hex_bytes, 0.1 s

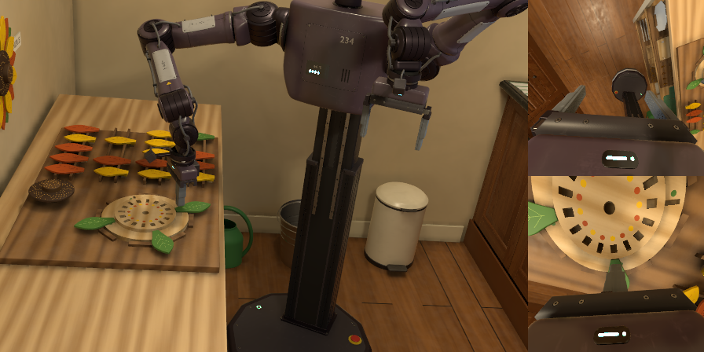R -137 918 1561, 0 100 0, -44 0 90, 0. L 332 561 1301, 0 100 0, -93 0 37, 110. Base. Camera 980, 5 46 88, 99 -10 0

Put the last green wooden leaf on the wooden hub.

7938F175B805803831A2E7F37FF7FB800800800000800800800
